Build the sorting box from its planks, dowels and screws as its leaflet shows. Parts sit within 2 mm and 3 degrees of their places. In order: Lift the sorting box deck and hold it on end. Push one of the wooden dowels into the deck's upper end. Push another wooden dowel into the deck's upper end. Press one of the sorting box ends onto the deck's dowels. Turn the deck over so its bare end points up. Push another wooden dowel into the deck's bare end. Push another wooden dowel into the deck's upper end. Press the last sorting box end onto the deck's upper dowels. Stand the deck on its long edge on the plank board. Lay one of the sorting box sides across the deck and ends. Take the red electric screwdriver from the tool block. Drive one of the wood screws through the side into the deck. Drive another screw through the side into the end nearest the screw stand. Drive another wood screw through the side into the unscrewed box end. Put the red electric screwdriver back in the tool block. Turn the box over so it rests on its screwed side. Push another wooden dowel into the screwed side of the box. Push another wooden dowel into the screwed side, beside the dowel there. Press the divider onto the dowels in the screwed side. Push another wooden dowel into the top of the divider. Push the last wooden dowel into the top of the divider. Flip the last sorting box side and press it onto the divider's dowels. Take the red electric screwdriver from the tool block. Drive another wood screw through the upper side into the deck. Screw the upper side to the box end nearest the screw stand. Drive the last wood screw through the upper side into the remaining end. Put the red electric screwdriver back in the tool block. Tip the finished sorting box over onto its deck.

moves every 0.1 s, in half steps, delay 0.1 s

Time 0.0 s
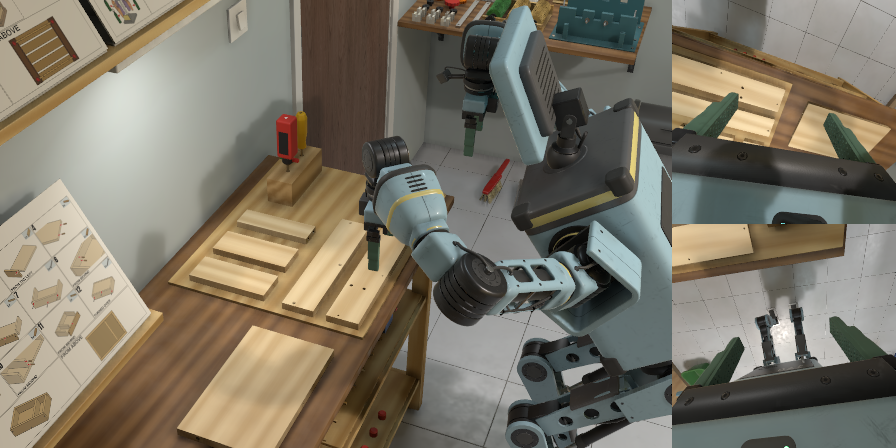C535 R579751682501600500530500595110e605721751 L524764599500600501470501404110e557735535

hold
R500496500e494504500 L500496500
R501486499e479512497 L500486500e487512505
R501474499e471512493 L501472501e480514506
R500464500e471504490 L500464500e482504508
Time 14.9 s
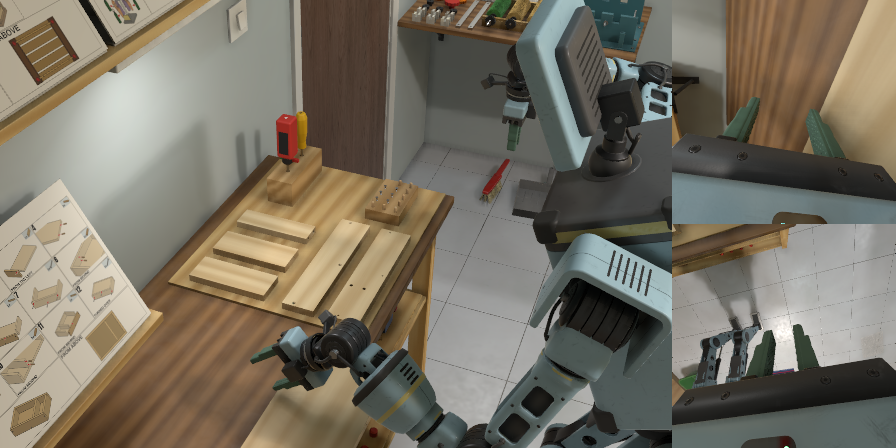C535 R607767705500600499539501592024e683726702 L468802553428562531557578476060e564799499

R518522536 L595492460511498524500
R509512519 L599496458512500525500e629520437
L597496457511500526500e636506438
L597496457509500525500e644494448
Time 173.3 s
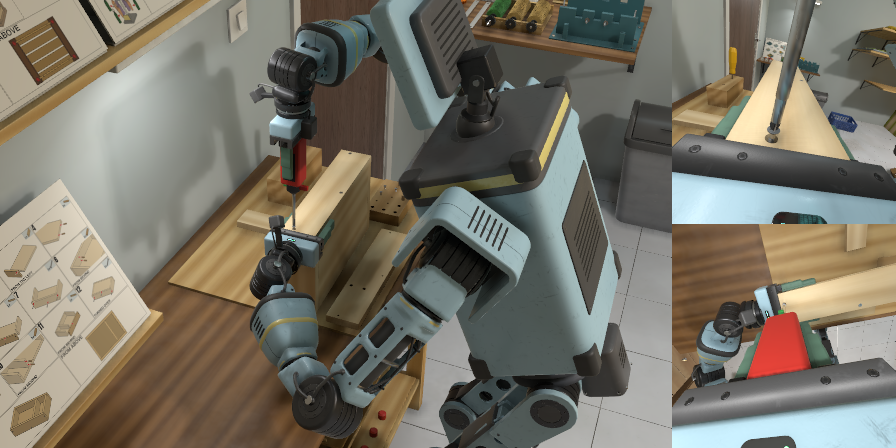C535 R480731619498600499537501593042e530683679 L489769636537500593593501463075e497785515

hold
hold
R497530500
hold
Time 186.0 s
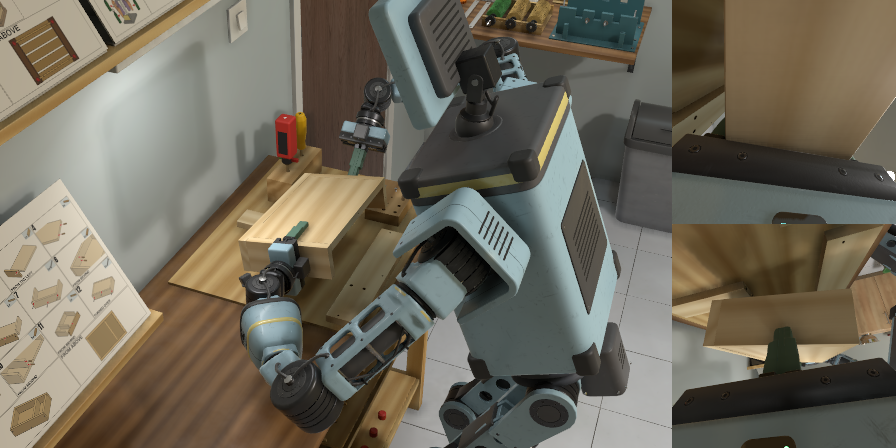C535 R511783694471566430592499461000e601728742 L485781632537505593478403514075e489771508

R492496482 L510486510471502419500
R492496482 L510488510473502418500
R492498482 L509492508469504416500
R492500482 L507490510472502422500
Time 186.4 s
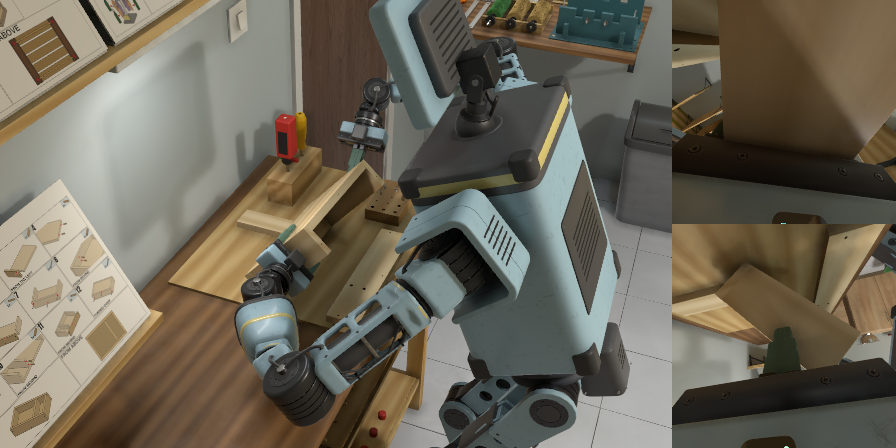C535 R510783693471566430592499461000e600728742 L484781631538503593426441532075e486766508

R494504483 L509496508470504426500
R495512485 L512504508478504444500
R497522486 L513514509489504471500
R497526486e489502500 L512518511497504489500
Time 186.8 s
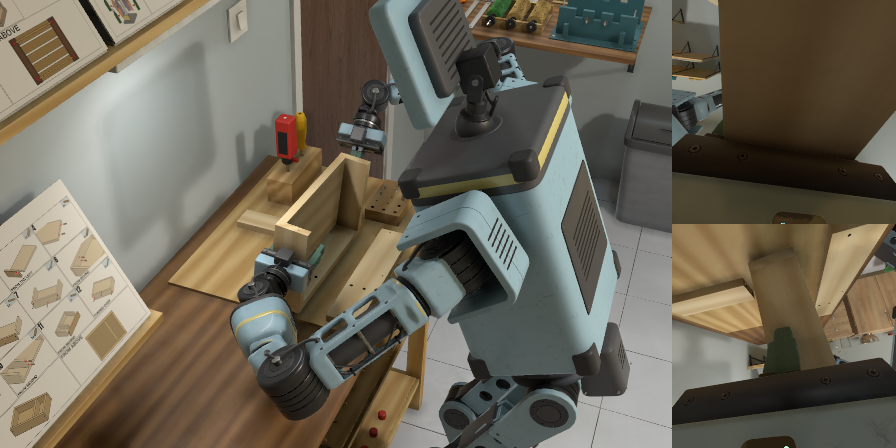C535 R509784693471566430592500461000e599728742 L484782630538501593408494538075e484763508

R497524486 L512518511
R497518489 L513512512
R498514490 L513508512
R498508490
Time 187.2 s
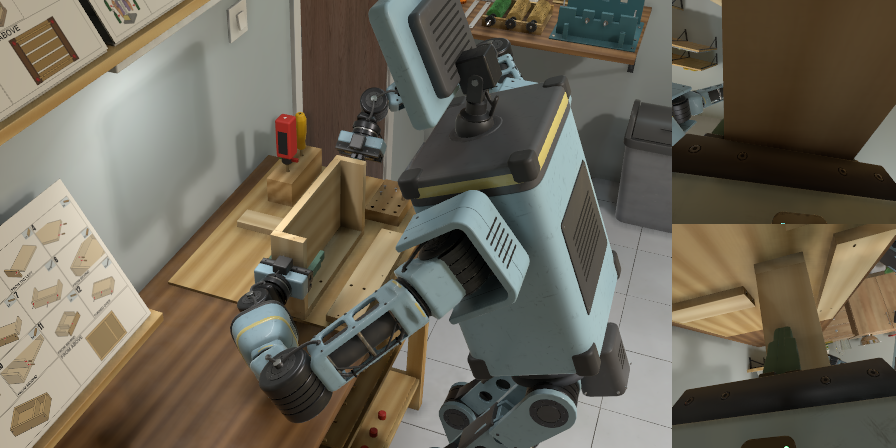C535 R509789692471565430592500461000e598729742 L483786630538500593407500538075e484765509

L513504512
hold
hold
R503500503 L512504511
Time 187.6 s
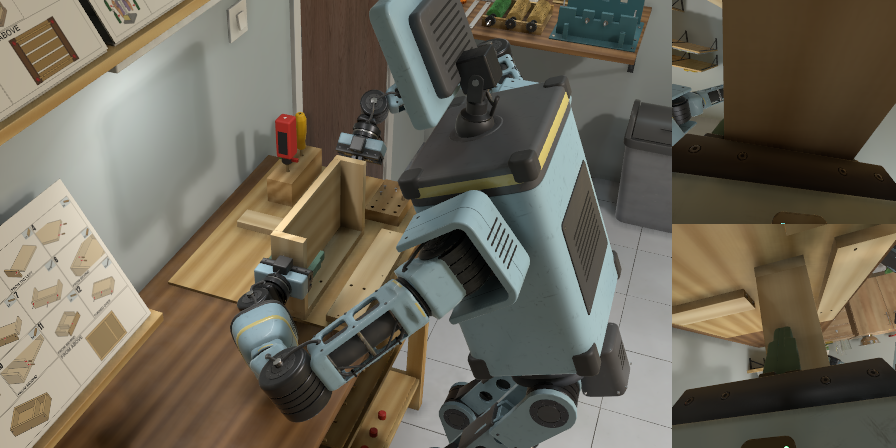C535 R509790692471565430592500461000e597729742 L483786630538500593407500538075e484765509

R509500517 L510502510
R517502538500498503500 L506502505
R523502551503496503500 L499500499
R526502543510490504500 L498500496
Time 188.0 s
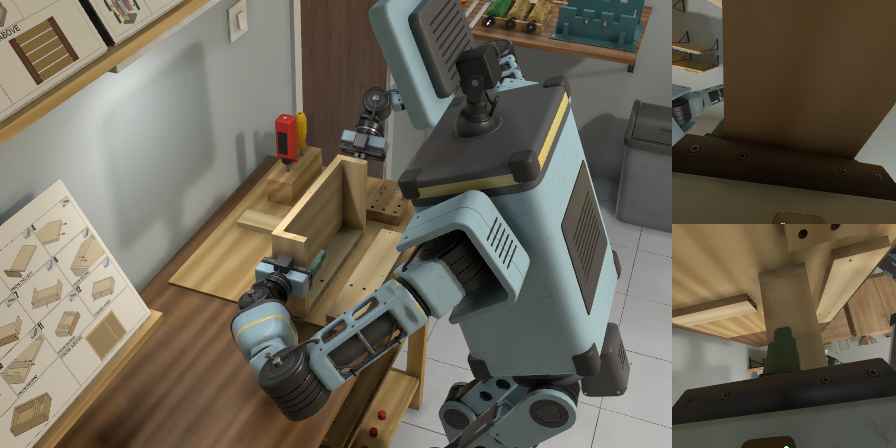C535 R511790697471565430593501463000e600729742 L484786631539500592408500539075e484765510

R525504532517484508524 L496500496501502501525
R523508522522478509500
R523508519526474508500 L498500496
R522508518527474509500
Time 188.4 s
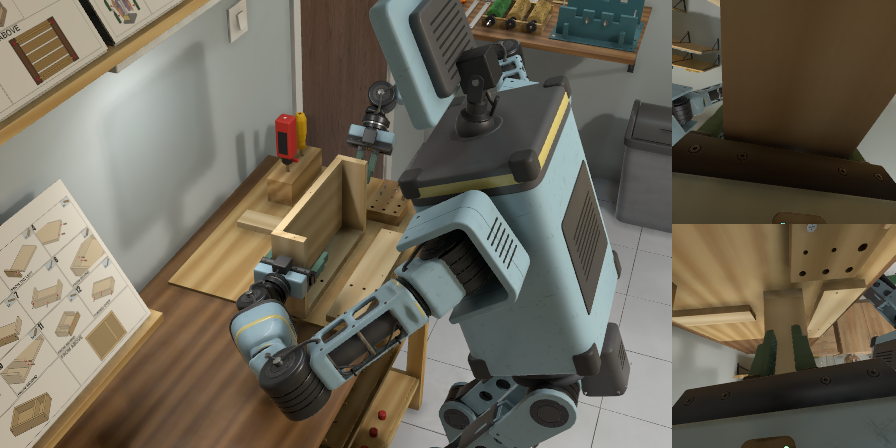C535 R517791704476572435596510476024e604729742 L483786630539500592408499539099e484765510

R522508518527474512500
R523508519527474512500
R523506519526474510500 L498500496
R522506518527474509500 L491500481
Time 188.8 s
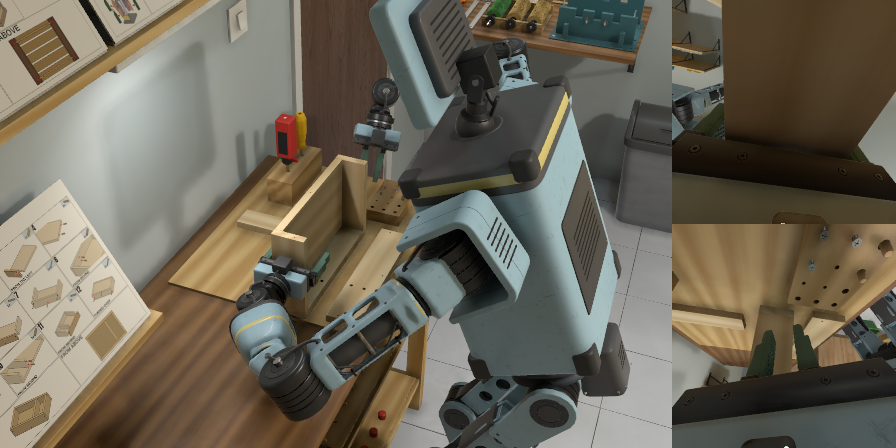C535 R522793708481583447598521498024e606728742 L483786630539500592408499539100e484765509

R521508519527474509500 L483500460
R521508519526474510500 L472500433
R523506519526474510500 L464498415
R522506518526474510500 L460494411
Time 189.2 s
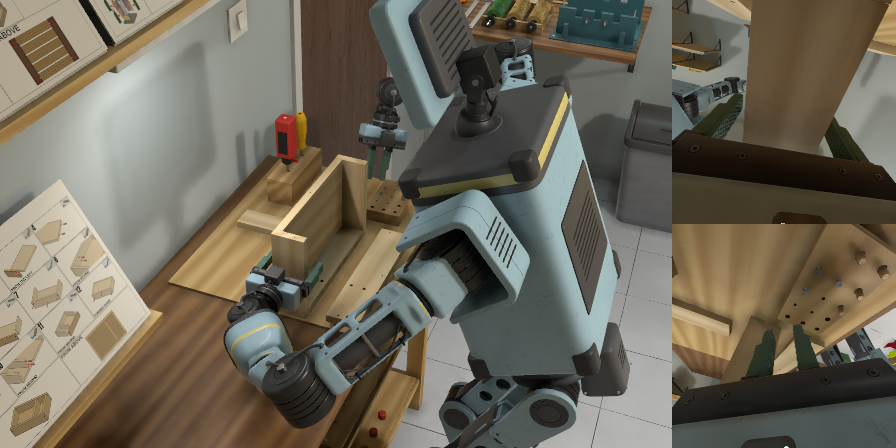C535 R526795712484590460594527522024e610728741 L479786619539500592408499539100e486763504

R521506519526474510500 L463486416e512464454
R521506519527474509500 L469460436
R519506521527474509500 L474430457
R519506521526474510500 L482410472
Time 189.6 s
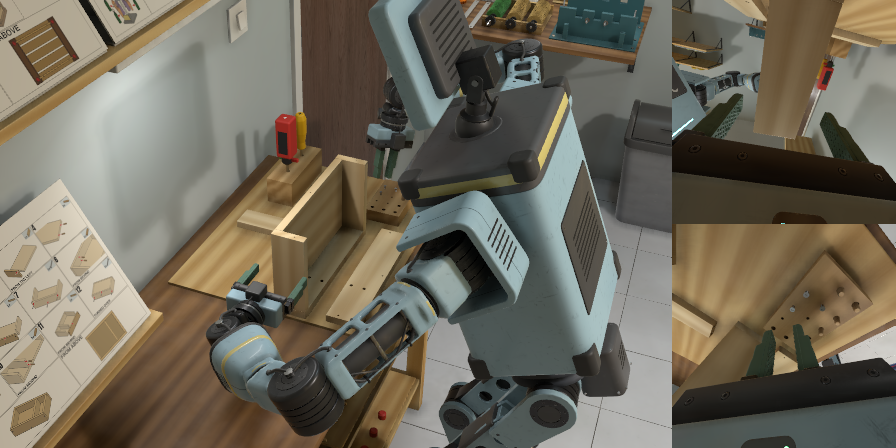C535 R531796716483596476585527546024e615728740 L471780603539500592408499539100e489755493

R521506519526474510500 L484404479
R521504519527474512500 L484398482
R521504519526476510500 L485402484
R519504521526476510500 L487420485
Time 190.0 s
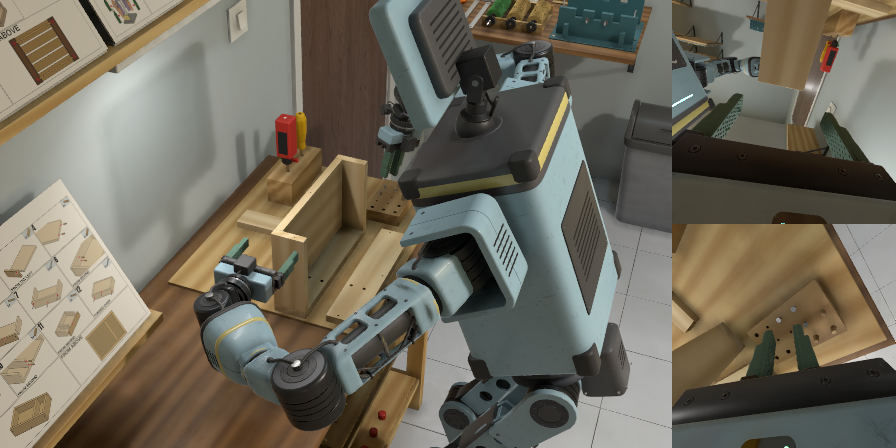C535 R535797721478597491572523566024e621728739 L468759599539500592408499539100e490745487

R518504519526474510500 L491444489
R518504519526474510500 L494472495
R519504518527474509500 L499490499
R519504518526474510500e539508482 Le500498500
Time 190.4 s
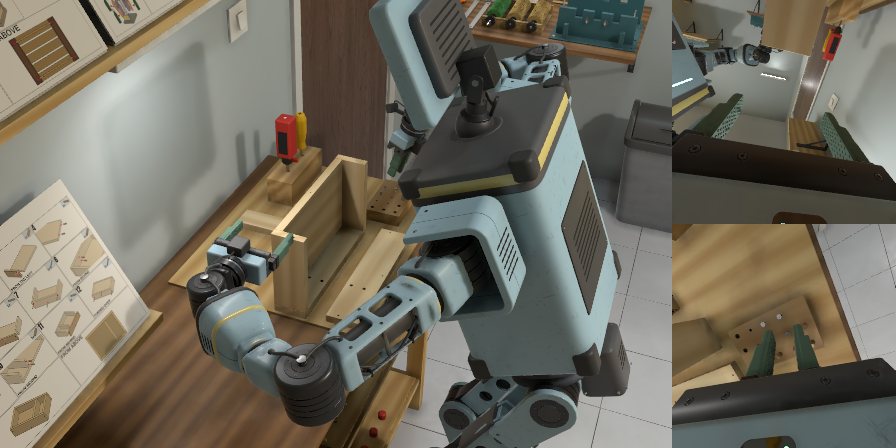C535 R539798725470595505556513582024e629728736 L467749597539500592408499539100e491741485

R516502518526476510500e540510480
R512500514522480509500
R510502510514486505500 L500500500499500499500
R506502505507492504500 L499500501
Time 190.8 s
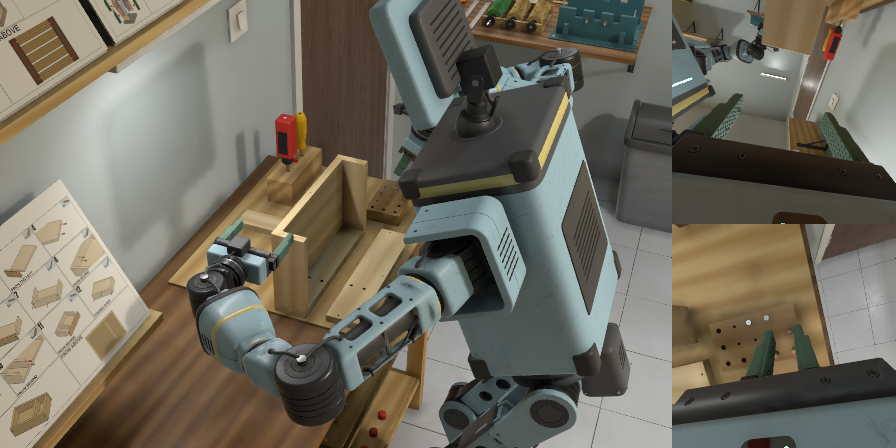C535 R542798728462591515540502591024e637730733 L467748597539500592408499539100e491740485

hold
R500500500
hold
R500502500
R500510500
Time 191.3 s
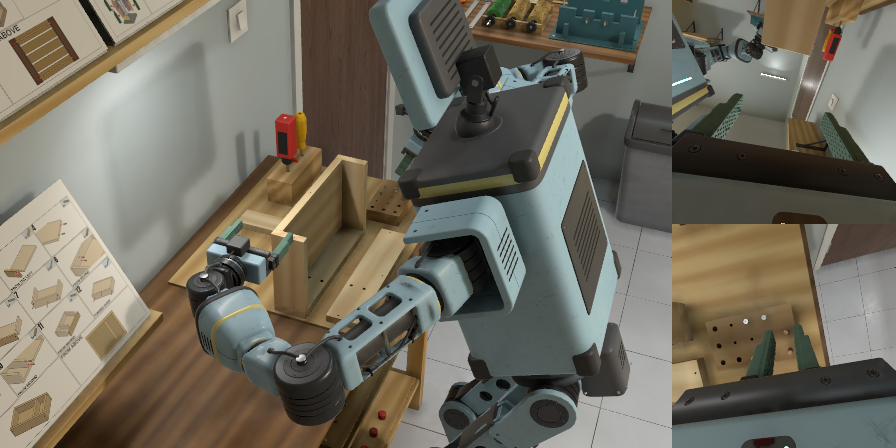C535 R543798729461590516538500592024e639730732 L467748597539500592408499539100e491740485

R500522500
R500536500501500499500
R500542500
R499534499
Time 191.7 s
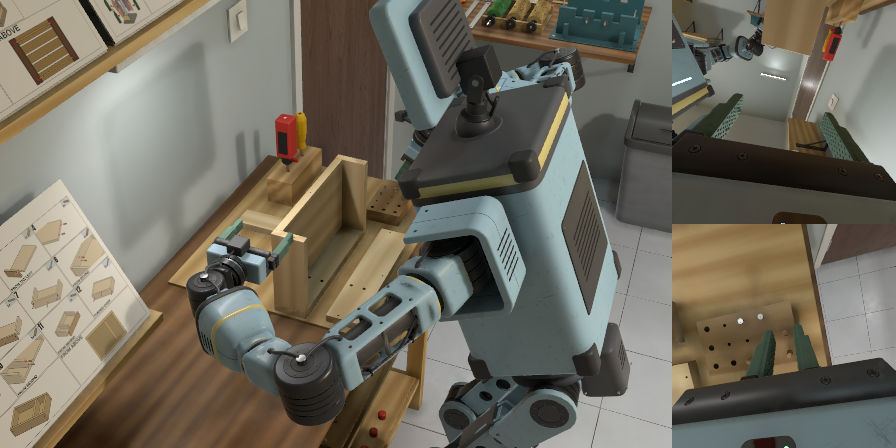C535 R543804729461591516538500592024e637730733 L467748597539500592408499539100e491740485

R500524500
R500512500
hold
hold
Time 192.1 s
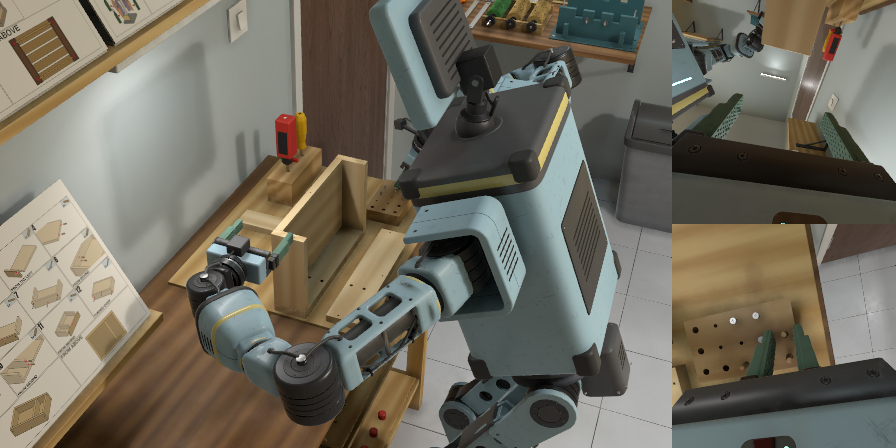C535 R543808728461591516538500592024e634730734 L467748597539500592408499539100e491740485

R500500500500500500476
hold
hold
hold
R500498500
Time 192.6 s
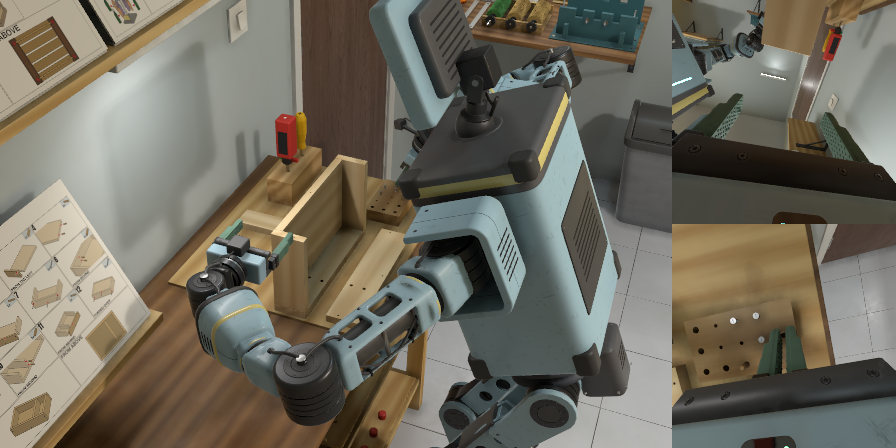C535 R543808728461591516538500592006e634730734 L467748597539500592408499539100e491740485

R500486500
R501470499
R500456492499500499500
R497450483498500496500
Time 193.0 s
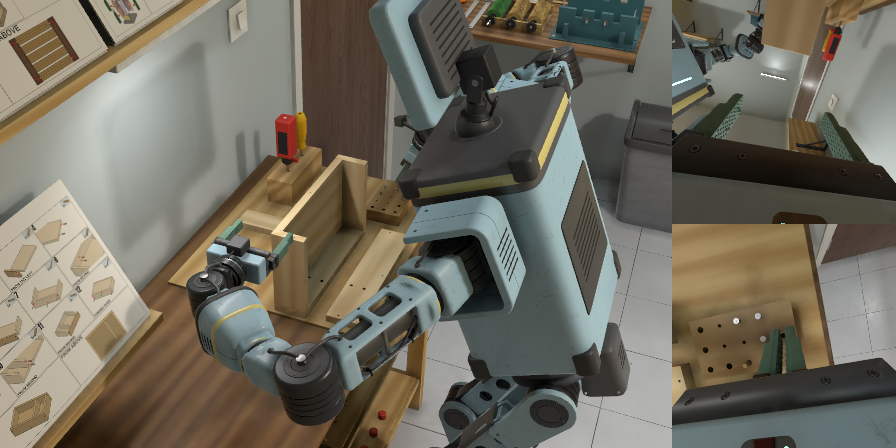C535 R543805728461591516538500592006e636730733 L467748597539500592408499539100e491740485

R490464455495500487500
R483482424491500481500
R480494407489500476500
R479500399491500475500
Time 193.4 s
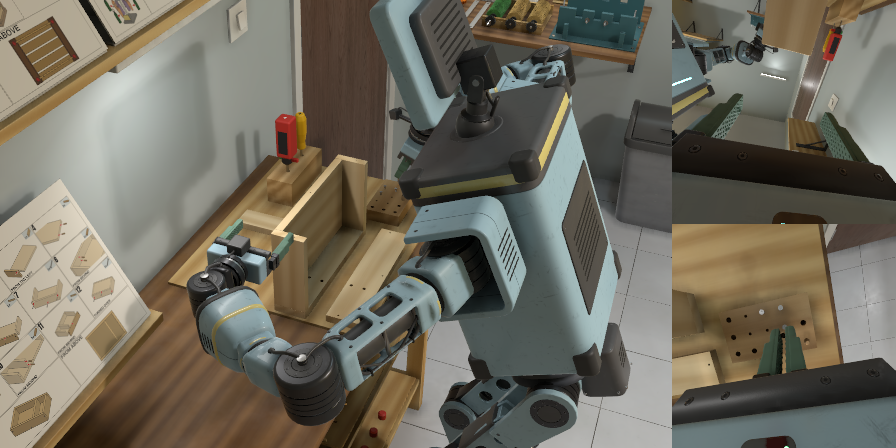C535 R541798719469594513538500592006e630729736 L467748597539500592408499539100e491740485

R476502396491500478500e367488529
R473502396492500482500
R469502401495500487500
R466504398
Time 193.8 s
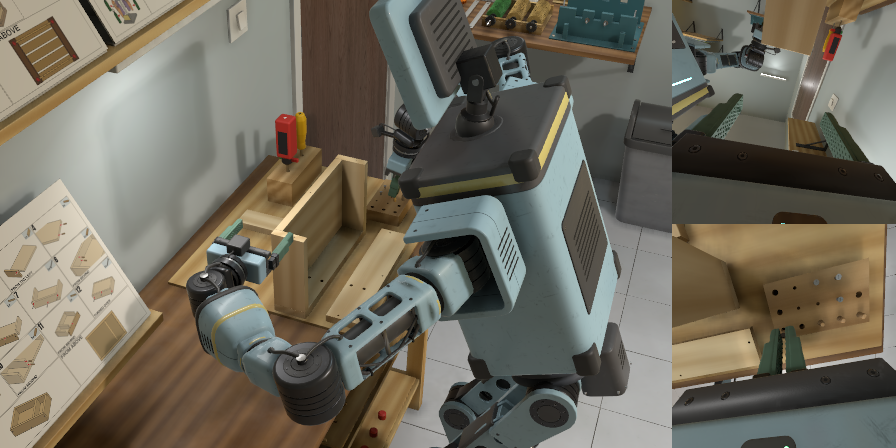C535 R536797697484598507538499592006e602727742 L467748597539500592408499539100e491740485

R461502401500500503500
R458502404502500510500e370502470
R455502404503500511500
R455502404503500511500
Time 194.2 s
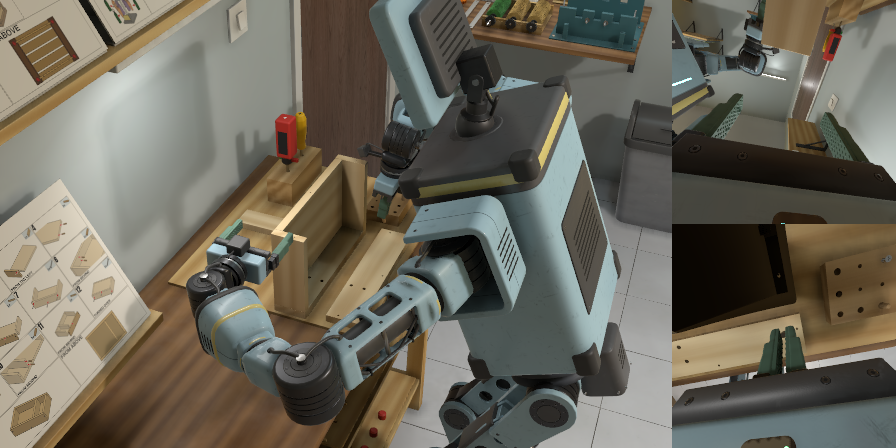C535 R528798676484598508539499592006e573728738 L467748597539500592408499539100e491740485

R455504404503500511500
R455502404505500513500
R454502408505500513500e396510415
R450500416503500511500
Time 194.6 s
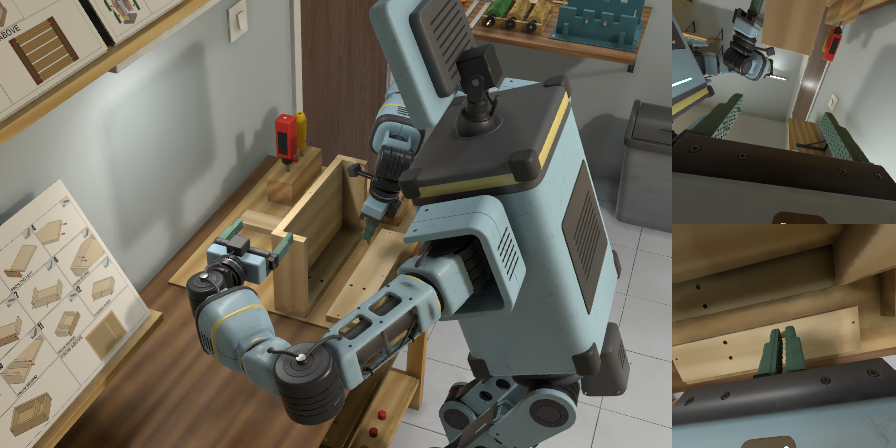C535 R519799655476597511539499592006e546731723 L467748597539500592408499539100e491740485

R441498429503500511500
R433496446505500513500
R424496467505498513500
R420498486505498513500
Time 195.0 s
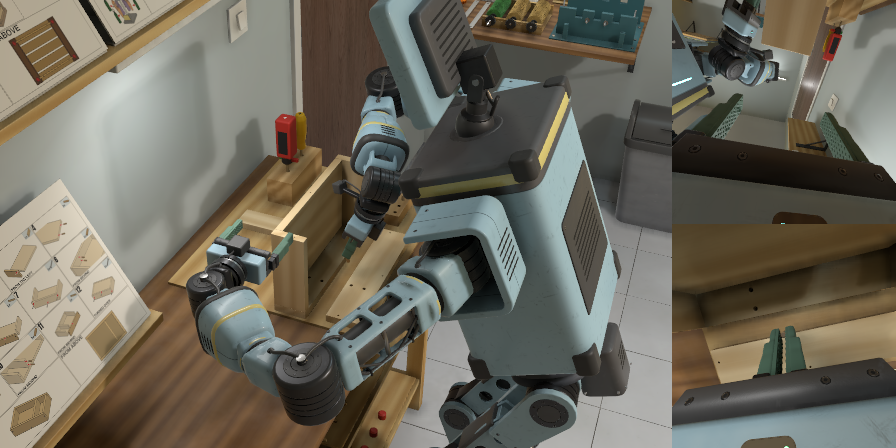C535 R506799639468594514539499592006e530732707 L467748597539500592408499539100e491740485

R428508501502500510500
R444518508502500507500
R465524508
R482522505
